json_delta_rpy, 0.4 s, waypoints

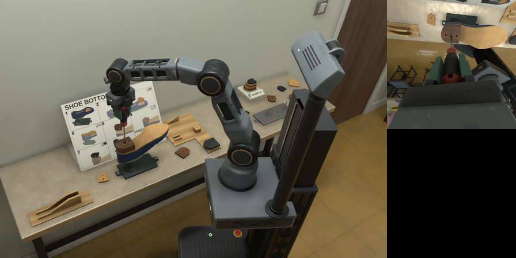R 512 -161 330, -2 1 -100, -74 -67 1, 32. Base. Camera 423 999 1293, -12 -74 -67, -99 10 7

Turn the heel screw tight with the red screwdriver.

{"arm": {"position": {"x": -2.7, "y": -2.8, "z": -3.1}, "rotation": {"roll": -0.1, "pitch": -0.3, "yaw": -56.3}, "grip": 0.00}}
